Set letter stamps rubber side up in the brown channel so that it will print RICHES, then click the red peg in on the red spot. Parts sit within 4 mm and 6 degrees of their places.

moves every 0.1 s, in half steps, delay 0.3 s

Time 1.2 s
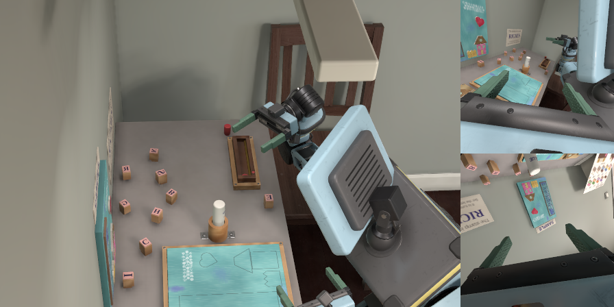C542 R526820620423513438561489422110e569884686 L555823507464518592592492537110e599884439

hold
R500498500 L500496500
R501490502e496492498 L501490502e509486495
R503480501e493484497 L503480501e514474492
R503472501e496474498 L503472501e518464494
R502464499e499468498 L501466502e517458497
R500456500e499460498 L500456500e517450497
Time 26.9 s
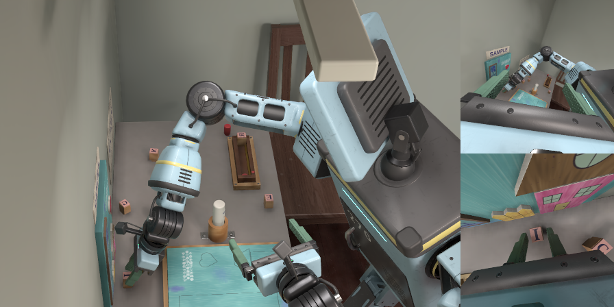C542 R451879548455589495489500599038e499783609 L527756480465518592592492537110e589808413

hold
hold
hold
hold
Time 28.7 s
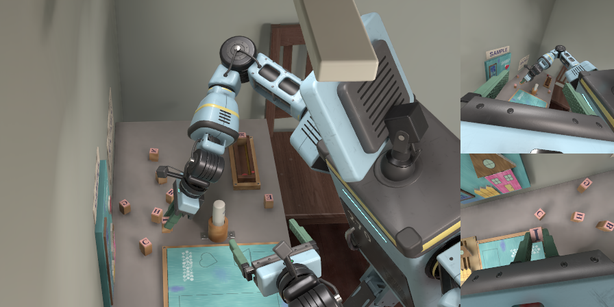C542 R476857579454589495490500599022e522779651 L527756480465518592592492537110e588808413

R534512557498500501500e619620532
R538516573
R543520588500502500500
R542520598
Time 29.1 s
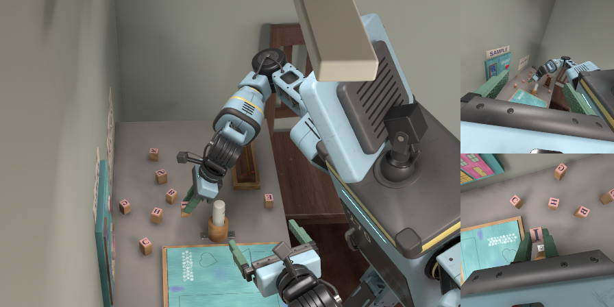C542 R486860596454589496490500600022e546801667 L527756480465518592592492537110e588809413

R542522605503504501500
R537522609
R532522609
R527524607
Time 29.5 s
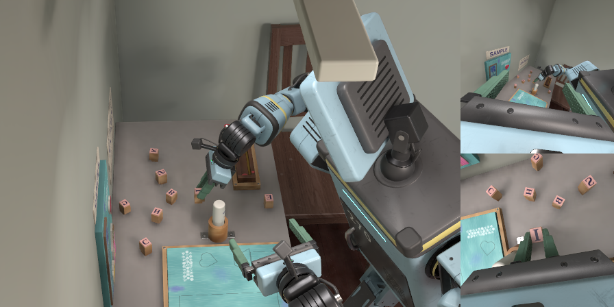C542 R496864614455589495490501600022e577818670 L527756480465518592592492537110e588808413

R524524607500502500500
R517522599
R510522587e524484497
R501520564e510490501
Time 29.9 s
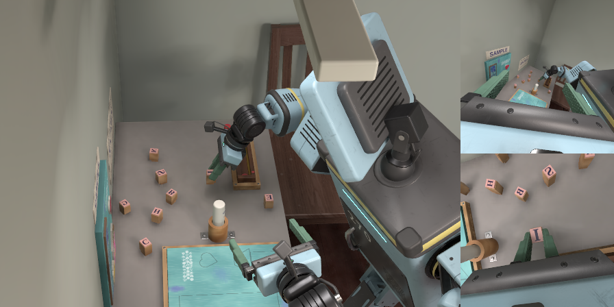C542 R503869638455589496492500600022e601818667 L527756480465518592592492537110e588808413

R496518540e498498501
R494512517e496504500
R498506504e498500501
R500504500
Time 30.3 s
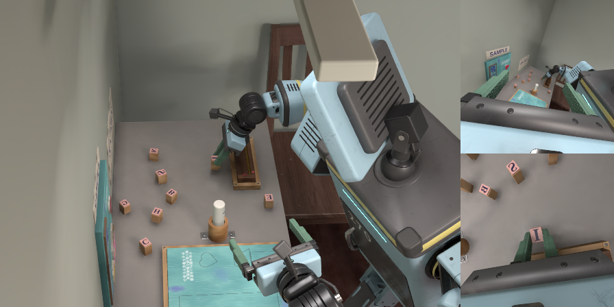C542 R505874657455589496492501600022e607815666 L527756480465518592592492537110e588808413

hold
hold
hold
hold
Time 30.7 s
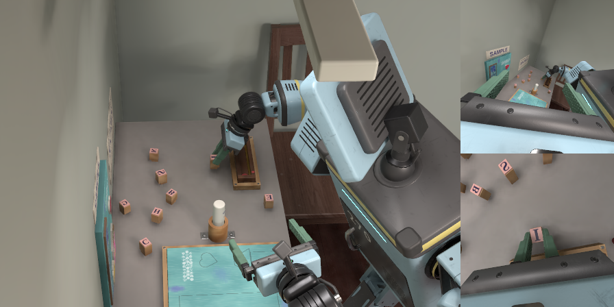C542 R505876659455589496492500600022e607815667 L527756480465518592592492537110e588808413

R500508500
R500516500
R500518500
R500518500
R500516500
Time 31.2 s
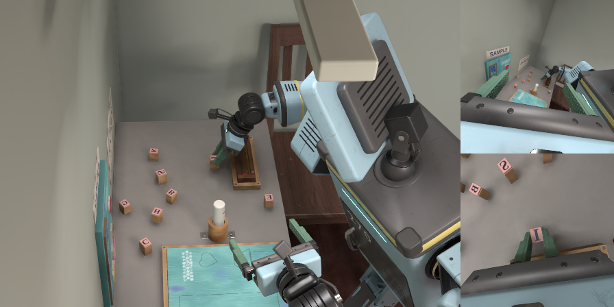C542 R505877659455589496492500600022e607816667 L527756480465518592592492537110e588808413

R502514499
R502512499
R500512500500502500500
hold
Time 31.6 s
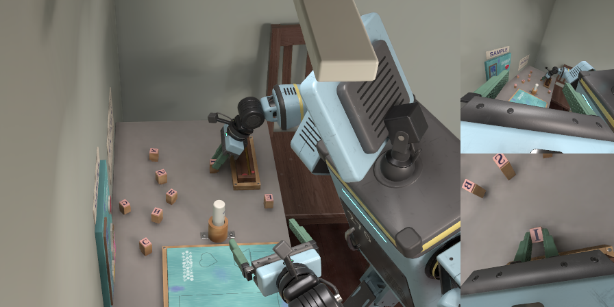C542 R505881659455589496492500600022e606817666 L527756480465518592592492537110e588808413

hold
R500508500499500498514
R502504499
R500494500
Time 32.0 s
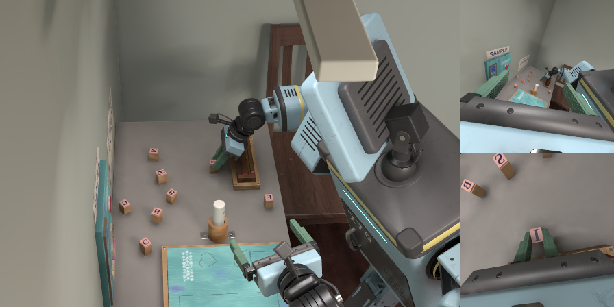C542 R505881659454589497493499600022e606818666 L527756480465518592592492537110e588808413

R500476500
R500456500504494500500
R500444500513486499504
R498456501531472498500e492478510
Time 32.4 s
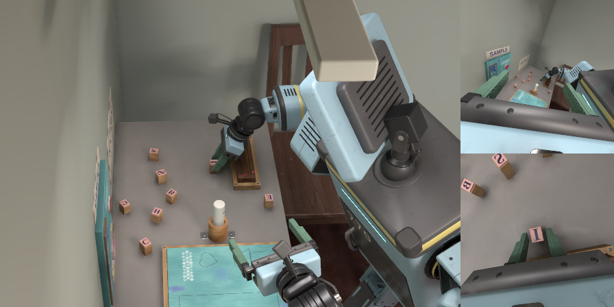C542 R505880659455589497493500600036e606818666 L527756481465518592592492537110e588808413

R498474501547458493508e485488509
R497488499555448486500e473500509
R499498498557442478500e460492515
R499502498554440470500e443486518
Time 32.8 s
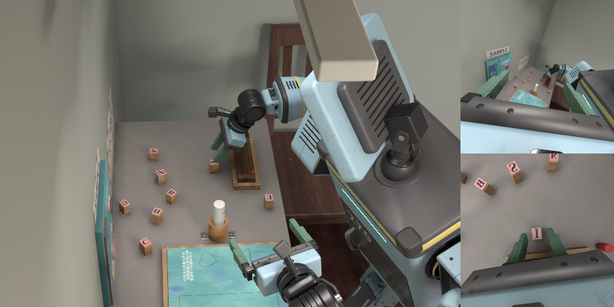C542 R505870659456590505478484596047e606813668 L527756480465518592592492537110e588808413

R501500497550440463500e436484517
R502502496543440456500e429480517
R502502496536440451500e423484511
R503504498529440448500e426480509
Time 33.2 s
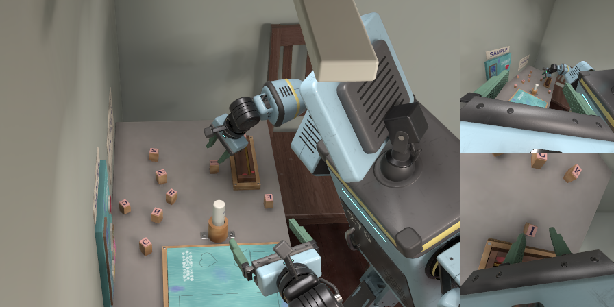C542 R504869658466591526435458563048e598811671 L527756480465518592592492537110e588808413

R502506496520442448500e433484505
R504514495512452453500
R501516495506464466500
R503516498502480480500
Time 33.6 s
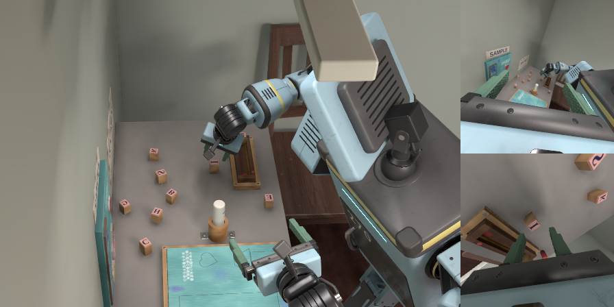C542 R505870658486591539404478516048e582807673 L527756480465518592592492537110e588808413

R502510499500492493500
R500506500
R500502500
hold
